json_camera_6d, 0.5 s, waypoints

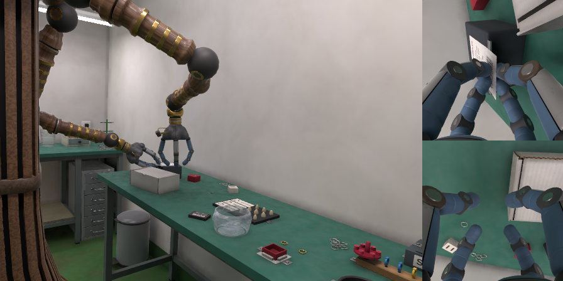R -165 101 1469, 1 99 11, -12 -11 99, 58, tips 0 -39 179, 38 0 179, 0 39 179, -38 0 179. L -313 131 1768, 78 48 39, -8 71 -70, 8, tips 0 14 179, 15 0 180, 1 -14 180, -14 -1 180. Base. Camera 1270, 6 -99 -12
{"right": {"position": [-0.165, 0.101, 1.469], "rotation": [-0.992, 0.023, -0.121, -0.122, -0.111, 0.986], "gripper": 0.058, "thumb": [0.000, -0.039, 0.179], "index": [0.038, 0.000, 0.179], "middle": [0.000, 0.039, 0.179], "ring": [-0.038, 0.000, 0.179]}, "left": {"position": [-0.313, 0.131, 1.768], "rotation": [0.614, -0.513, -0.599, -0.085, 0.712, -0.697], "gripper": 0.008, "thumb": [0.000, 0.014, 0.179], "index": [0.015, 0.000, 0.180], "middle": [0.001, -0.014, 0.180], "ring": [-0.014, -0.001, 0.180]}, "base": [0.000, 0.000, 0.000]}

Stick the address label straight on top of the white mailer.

{"right": {"position": [-0.165, 0.101, 1.469], "rotation": [-0.992, 0.024, -0.121, -0.122, -0.110, 0.986], "gripper": 0.058, "thumb": [0.000, -0.039, 0.179], "index": [0.039, 0.000, 0.179], "middle": [0.000, 0.039, 0.179], "ring": [-0.038, 0.000, 0.179]}, "left": {"position": [-0.312, 0.131, 1.768], "rotation": [0.615, -0.513, -0.599, -0.086, 0.711, -0.698], "gripper": 0.000, "thumb": [0.000, 0.006, 0.173], "index": [0.003, 0.000, 0.171], "middle": [0.000, 0.001, 0.171], "ring": [-0.001, 0.000, 0.171]}, "base": [0.000, 0.000, 0.000]}
